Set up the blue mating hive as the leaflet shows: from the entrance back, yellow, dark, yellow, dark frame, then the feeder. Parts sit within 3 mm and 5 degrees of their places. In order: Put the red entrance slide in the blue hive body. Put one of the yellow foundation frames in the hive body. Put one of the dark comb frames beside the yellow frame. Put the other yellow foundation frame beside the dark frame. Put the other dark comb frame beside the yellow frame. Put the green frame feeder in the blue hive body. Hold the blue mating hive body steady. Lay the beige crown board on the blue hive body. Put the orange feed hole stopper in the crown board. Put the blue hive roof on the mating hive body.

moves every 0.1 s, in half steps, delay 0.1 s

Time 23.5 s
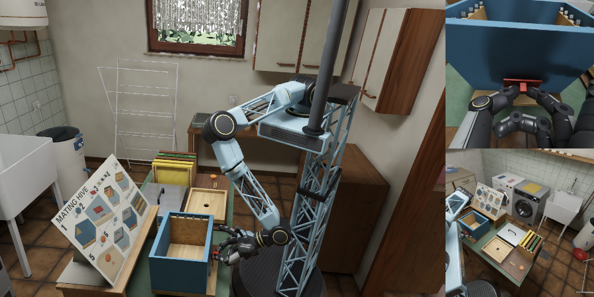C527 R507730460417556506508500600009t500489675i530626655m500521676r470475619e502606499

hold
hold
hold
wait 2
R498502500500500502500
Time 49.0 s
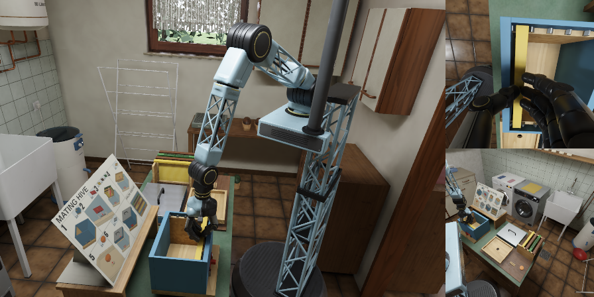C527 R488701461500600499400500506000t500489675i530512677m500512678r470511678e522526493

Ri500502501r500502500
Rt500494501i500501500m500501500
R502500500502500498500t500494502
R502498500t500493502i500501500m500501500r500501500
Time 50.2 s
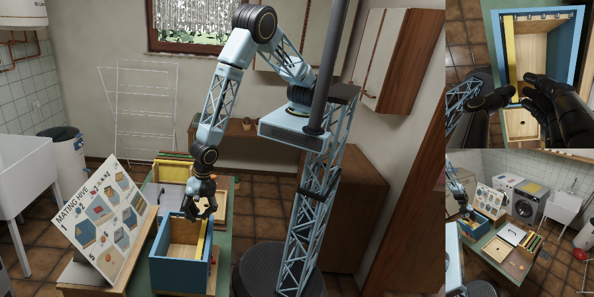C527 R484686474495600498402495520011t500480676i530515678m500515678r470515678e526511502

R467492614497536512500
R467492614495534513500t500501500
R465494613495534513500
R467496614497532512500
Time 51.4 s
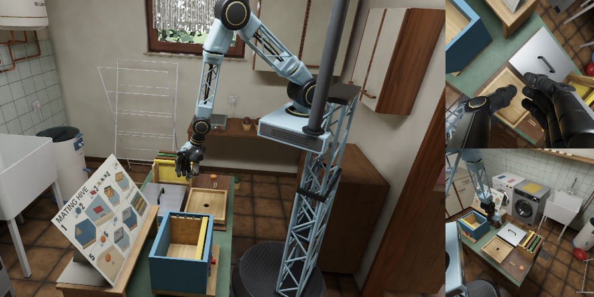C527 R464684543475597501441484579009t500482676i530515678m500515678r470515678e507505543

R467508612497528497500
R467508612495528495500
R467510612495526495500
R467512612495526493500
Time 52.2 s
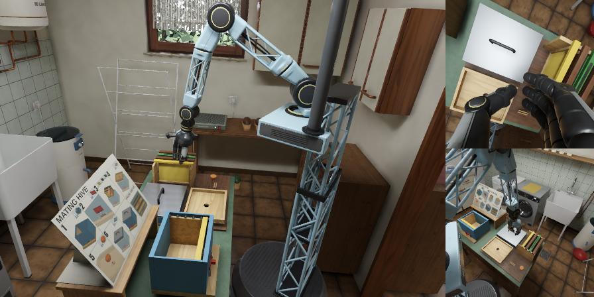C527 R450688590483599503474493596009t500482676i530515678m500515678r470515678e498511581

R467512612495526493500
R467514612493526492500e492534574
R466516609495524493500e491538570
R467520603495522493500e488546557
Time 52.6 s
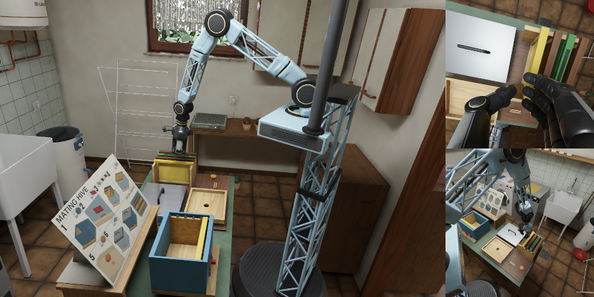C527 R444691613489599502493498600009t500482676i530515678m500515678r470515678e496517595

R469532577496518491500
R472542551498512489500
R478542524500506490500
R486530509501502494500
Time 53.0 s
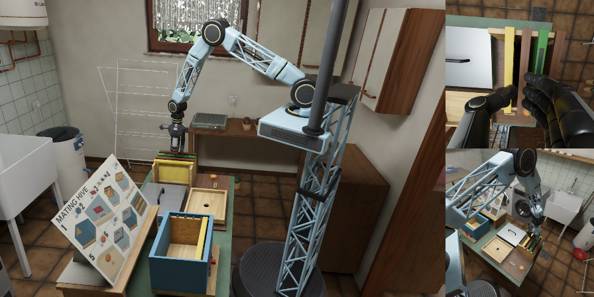C527 R438697630496600499505501600009t500482676i530515678m500515678r470515678e492529603

R494516501500500498500
hold
R500502502500500500500
hold
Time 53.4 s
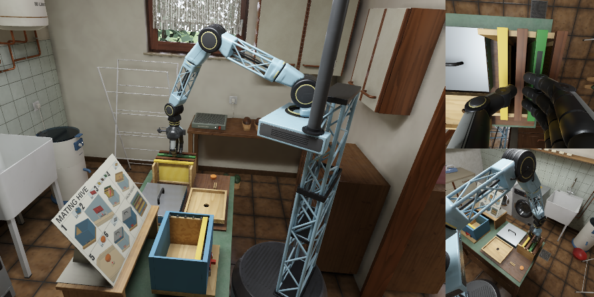C527 R436702632500600499506501600009t500482676i530515678m500515678r470515678e489534603

R500500500
hold
hold
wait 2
R500504500
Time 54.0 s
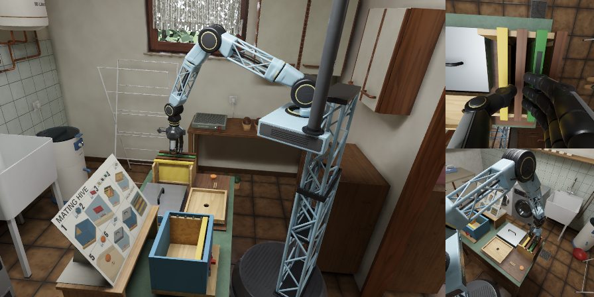C527 R436702632500600500507500600009t500482676i530515678m500515678r470515678e489534603

R500506500
R500508500
R500506500
R502506500
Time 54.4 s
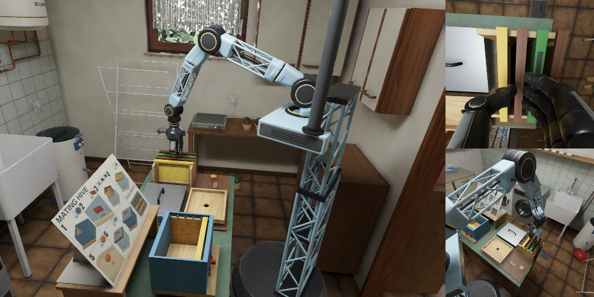C527 R436703632500600500506500600009t500482676i530515678m500515678r470515678e489535603

R502508502
R500508502
R500508500
R500508498
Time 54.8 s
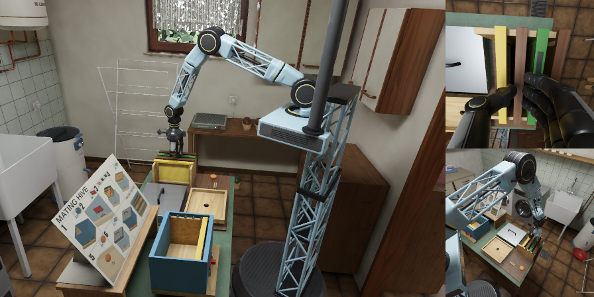C527 R436704632500600500506500600009t500482676i530515678m500515678r470515678e489536603

R502510498
R500510500
R500508502
R500508500
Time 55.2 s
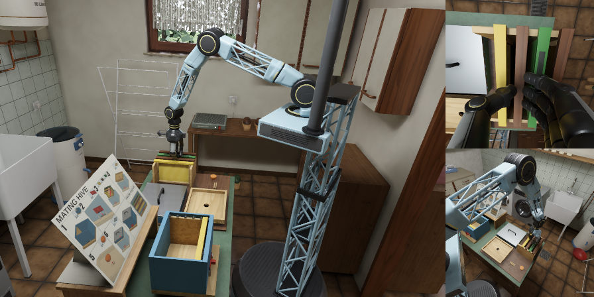C527 R436707632500600500506500600009t500482676i530515678m500515678r470515678e488538603

R502508500
R500508500
R500500500
hold
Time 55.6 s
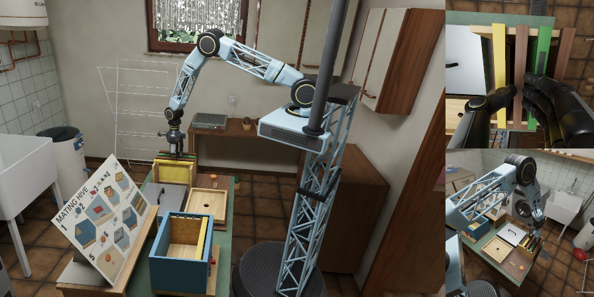C527 R436708632500600500506500600009t500482676i530515678m500515678r470515678e488539604

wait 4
Rt500502500i500499500r500499500
Rt500505500i500500501r500495500
hold
Rt500506500r500501500
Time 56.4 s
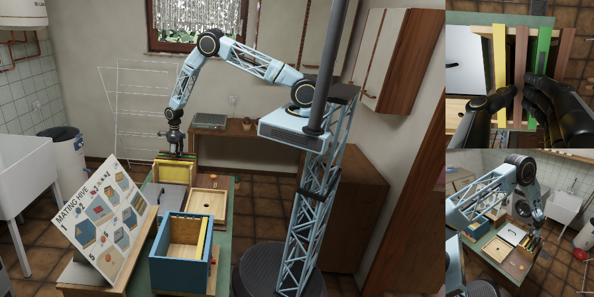C527 R436707632500600500506500600008t500484676i530515678m500515678r470514678e488539603

Rt500506500
Rt500504498i500496499m500498499r500496499
Rt500505497i500495498m500496499r500494499
Rt500505497i500494498m500496499r500494499
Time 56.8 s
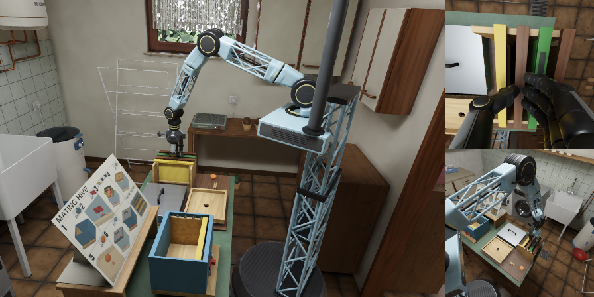C527 R436707632500600499506501600002t500489676i530515679m500514678r470513678e488539603

Rt500505498m500497499r500495499
Rt500506498i500497499
Rt500507497m500498499
Ri500496499m500497499r500495498
hold
Rt500509496i500495498m500496499r500494498
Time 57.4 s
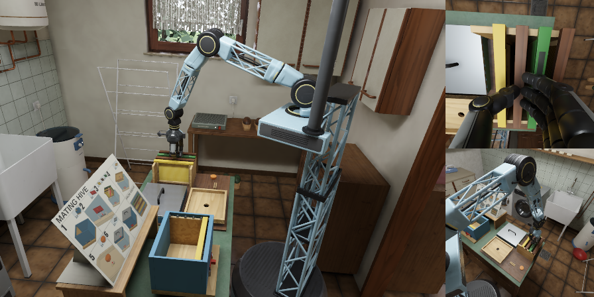C527 R436707632500600500506500600000t500489675i530512678m500512677r470512678e488539603

hold
Rt500510496r500493498
Rt500511495i500494498m500495498
hold
R500500500t500513494i500493497r500492497
R500490498
R500472500t500514493m500494497
R500442500
R502416500t500515492i500492496m500493497r500491496
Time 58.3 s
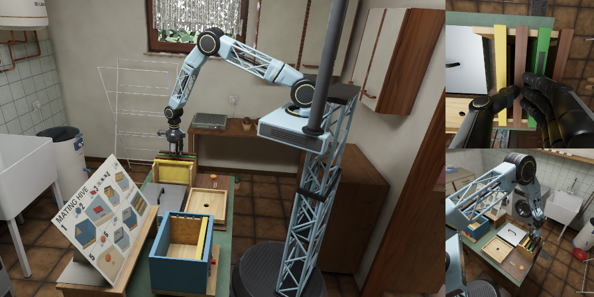C527 R436705632500600500506500600000t500489675i530512678m500512677r470511678e488537603

R500396500
R500388500t500517492i500491497m500492497r500490496
R500384502
R500384500t500518491i500490496r500489496
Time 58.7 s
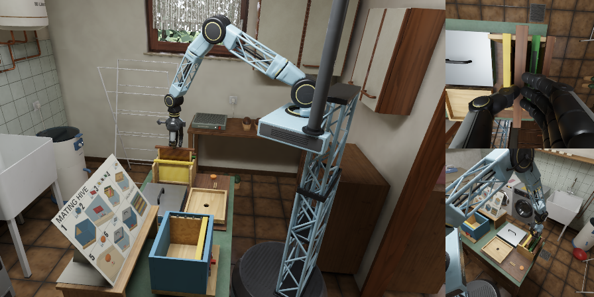C527 R436685632499600500507500600000t500489675i530512678m500512677r470511678e495522600

R502384492498496498500
R507390479498494498500
R515412448500486500500
R524440417500478500500
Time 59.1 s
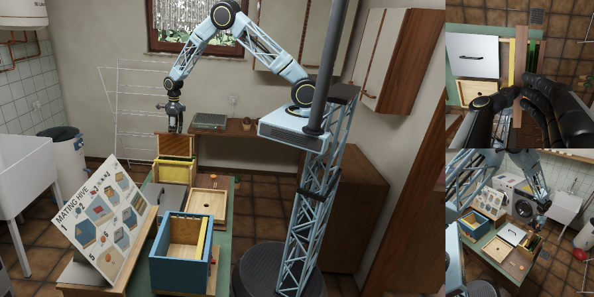C527 R437662630499600499504501600000t500489675i530512678m500512678r470511678e504506595

R533470397500472498500
R534488391500472498500
R534498391500470498500
R535498389498470500500
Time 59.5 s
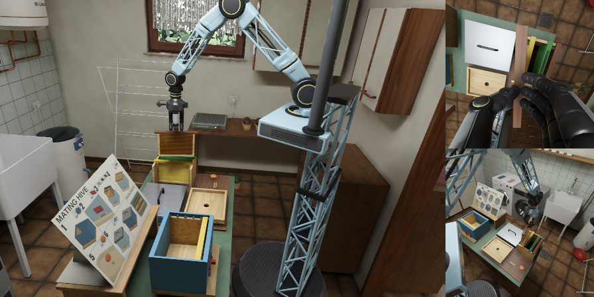C527 R443654611499600500487500599000t500489675i530512678m500512678r470511678e512496585

R536498389498470500500
R536498389498470500500
R536498389500470498500
R535498389500470498500
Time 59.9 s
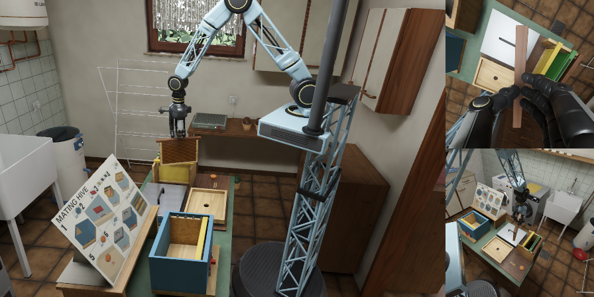C527 R450654588499600499466500594000t500489675i530512678m500512678r470511678e516491575

R535498389500470500500
R535498389498470500500
R534498391498472500500
R533498388498472500500
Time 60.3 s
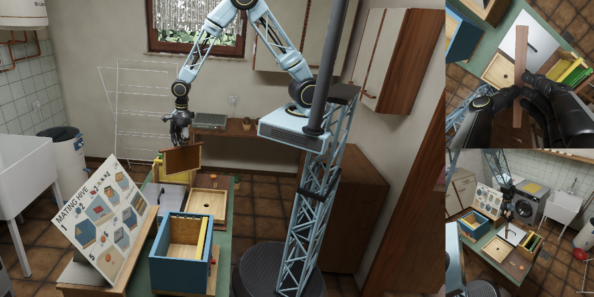C527 R456654565499600500446500584000t500489675i530512678m500512678r470511678e519488564

R533498388500470500500
R531498388500470500500
R531498388500470498500
R531500388498470498500
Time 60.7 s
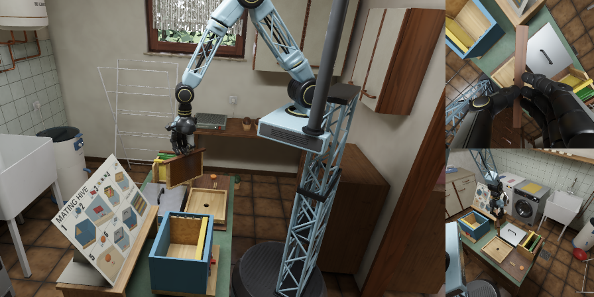C527 R463653541499600500430500571000t500489675i530512678m500512678r470511678e523486554

R529500388498470500500
R528498389498470500500
R527498387500470500500
R525498387500470500500
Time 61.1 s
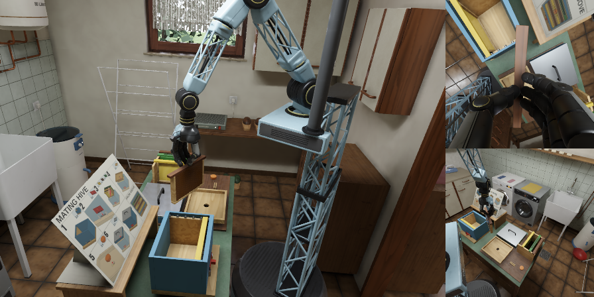C527 R468653518500600499416501554000t500489675i530512678m500512678r470511678e525487543

R525500385498472502500
R525498387498472502500
R526498389500470500500
R525498387500470500500
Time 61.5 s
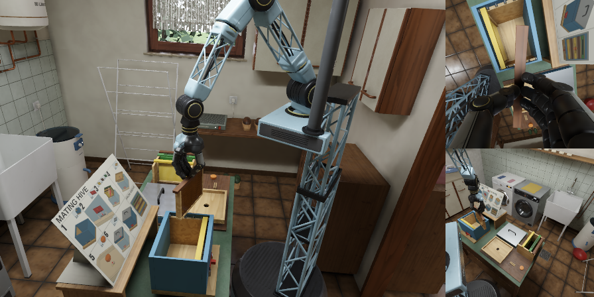C527 R473653494500600499407500536000t500489675i530512678m500512678r470511678e528489532

R524500389498470500500
R523500396498472500500e501522459
R521504412498476502500e498522463
R515508432500482502500e497522469
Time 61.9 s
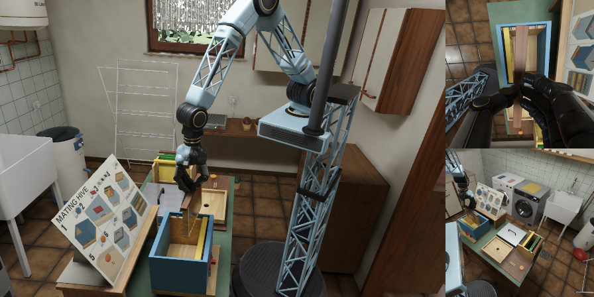C527 R478654472501600500401501515000t500489675i530512678m500512678r470511678e529493522

R509516459e493520476
R504520482498496500500e493518486
R501512496e495510495
R502504500e496504499
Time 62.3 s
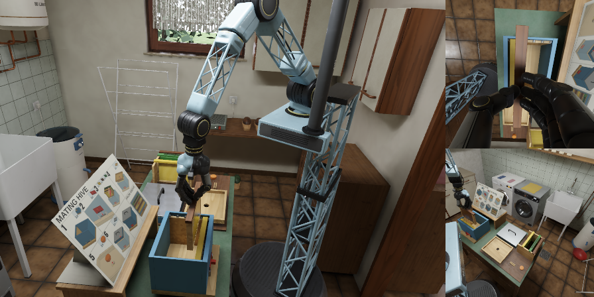C527 R480657461500600500400500507000t500489675i530512678m500512678r470511678e528497516

R502498500e498500500
Re498500500
hold
hold
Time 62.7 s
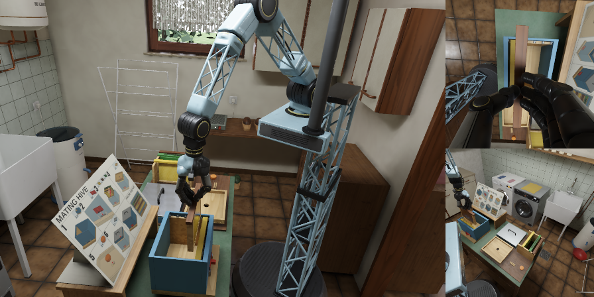C527 R480657461500600499400500506000t500489675i530512678m500512678r470511678e527498516

hold
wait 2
R498512502502500500500
R498528502
R498552500
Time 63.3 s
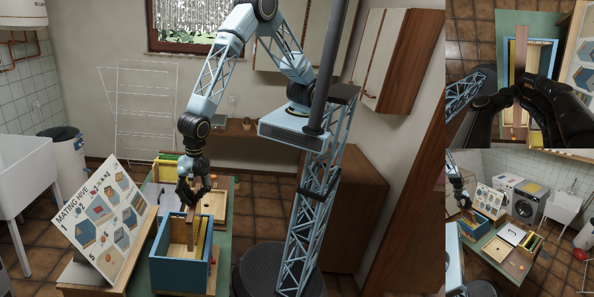C527 R480658461500600499400500507000t500489675i530512678m500512678r470511678e527498515

R498570500
R500582502498500500500
R500584502
R499582504498500502500
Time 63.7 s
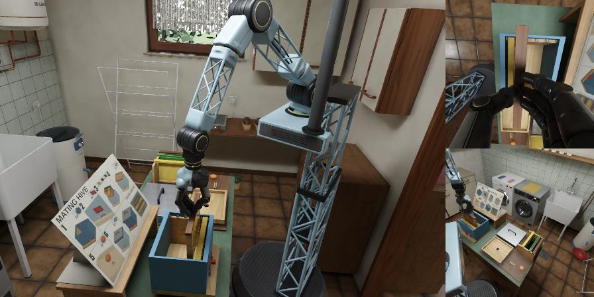C527 R480672461500600500400500506000t500489675i530512678m500512678r470511678e522507510

R502580502498500502500
R502570502496500501500
R502558502
R500540502
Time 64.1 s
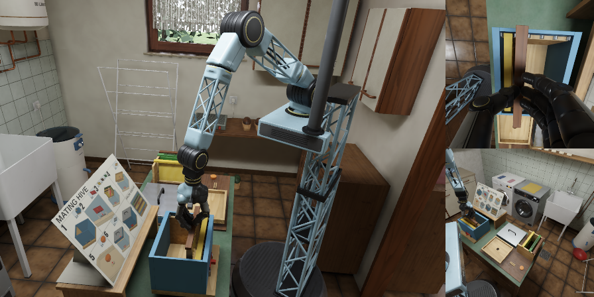C527 R479688461500600498400500506000t500489675i530512678m500512678r470511678e516519506

R502524500
R500510500
hold
hold
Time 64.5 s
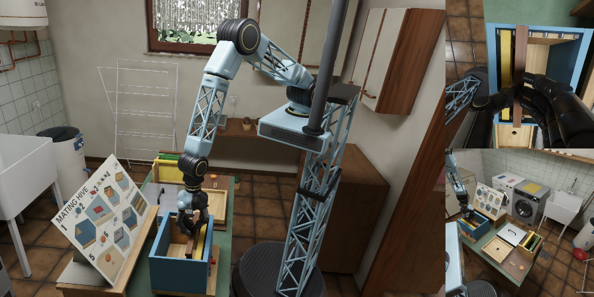C527 R479695461500600497400500506000t500489675i530512678m500512678r470511678e514523504

R502498500
hold
hold
hold
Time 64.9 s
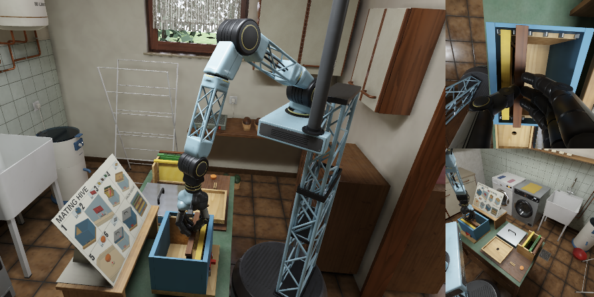C527 R479695462500600497400500506000t500489675i530512678m500512678r470511678e514523504

R500500498
R501502496
R500504498498500502500
R502506500
R502506502
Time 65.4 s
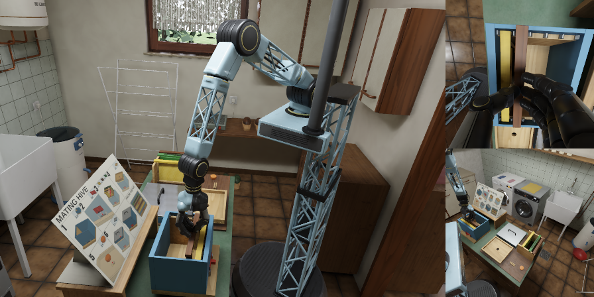C527 R479696461499600497400500506000t500489675i530512678m500512678r470511678e514524504

R501506506
R501506506502500500500
R501508504
R500508500502500498500
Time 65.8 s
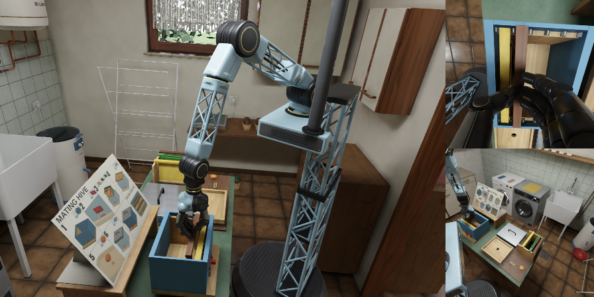C527 R480697462499600497400499506000t500489675i530512678m500512678r470511678e514525503

R500508500502500498500
R500506500502500500500
R502506498502500500500
R500506498502500500500
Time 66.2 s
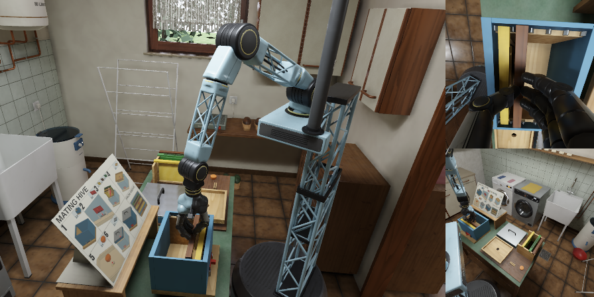C527 R479699462500600498400500506000t500489675i530512678m500512678r470511678e514526502

R500508500
R500506500
R500506500
hold
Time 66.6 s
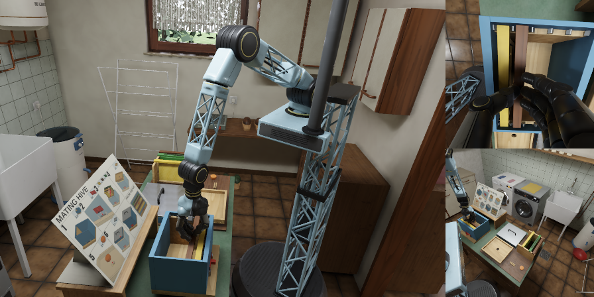C527 R480701461500600499400500506000t500489675i530512678m500512678r470511678e514528500

R500502500
hold
R502500500500500500500
hold
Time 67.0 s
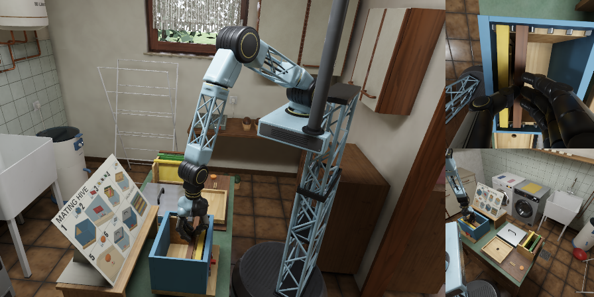C527 R479701461500600500400500507000t500489675i530512678m500512678r470511678e514529500

Rt500517491i500491496r500490495
Rt500509495i500495497m500496498r500495497
Rt500499499i500500499m500501500r500500499
Rt500496501i500502500m500502501r500502500
Rt500495501m500502501
hold
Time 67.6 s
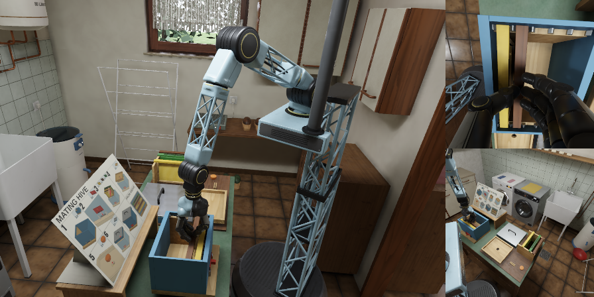C527 R480701461500600500400500507001t500488675i530512677m500512678r470512678e514529500

hold
Rt500499500
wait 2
R500484500t500498500i500502500m500502500r500502500
R500466502
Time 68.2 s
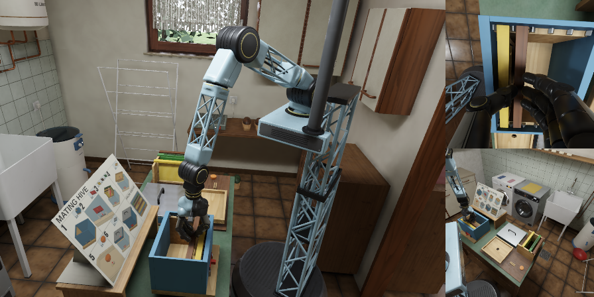C527 R480701461500600499400500507006t500484676i530513678m500513678r470513678e514529500

R497440516500504502500
R492428535499510504500
R484438564498520508500
R478462589498528510500
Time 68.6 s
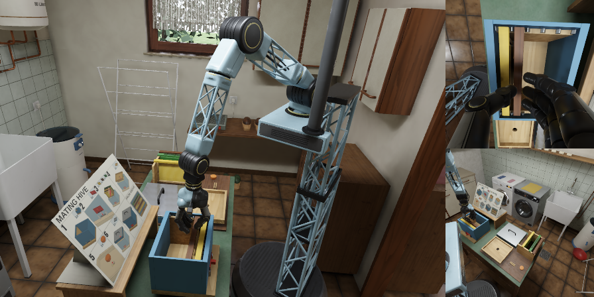C527 R479691464498600499400498510010t500482676i530515678m500515678r470515678e517519504

R475482605495532511500
R474490609495532511500
R474492611495532511500
R474492609497532514500
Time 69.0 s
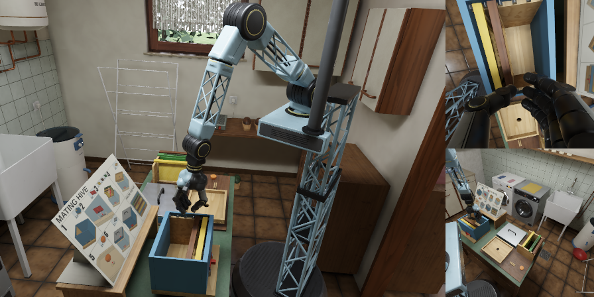C527 R474685484490599497405491531010t500482676i530515678m500515678r470515678e518510511

R475494607497532514500
R475496607497532512500
R472496609496532509500
R472498609496532509500
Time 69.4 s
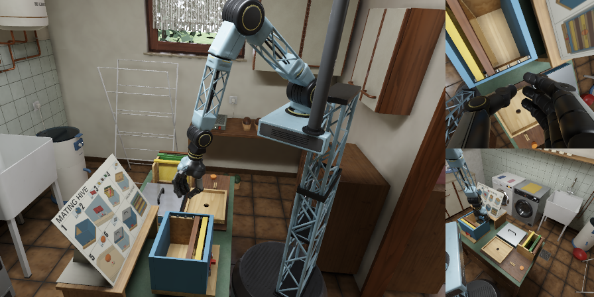C527 R469684506481598498416485552010t500482676i530515678m500515678r470515678e517507518

R472498609496532507500
R473500607497532505500
R473502607497530503500
R473504607497530503500
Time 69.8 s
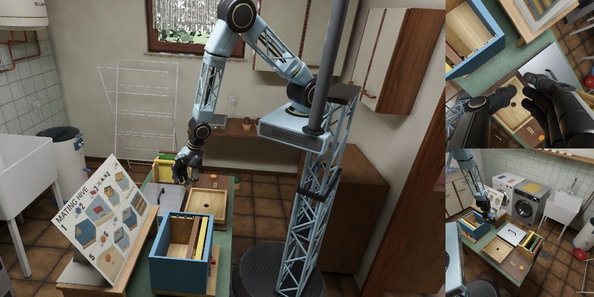C527 R463684529475597499431483570010t500482676i530515678m500515678r470515678e511506531

R473504607496530501500
R473506607496530499500
R472508609495528497500
R471508606495528497500
